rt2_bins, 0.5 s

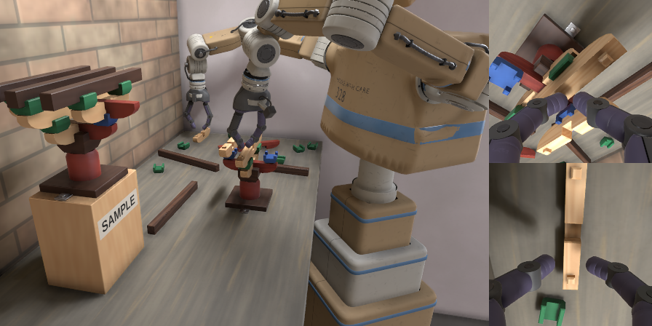R 406 -586 63, 0 0 -100, -84 55 0, 27, tips 0 -22 145, 0 22 146. L 404 8 186, 6 -25 -97, 97 24 0, 4, tips 0 10 146, 0 -10 147. Base. Camera 673 848 487, -28 -88 -37, -95 30 1

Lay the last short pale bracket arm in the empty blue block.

0 127 128 121 128 129 128 194 128 126 128 128 129 128 128 129 128 128 128 128 247 128 128 128 128 128 128 128 128 128
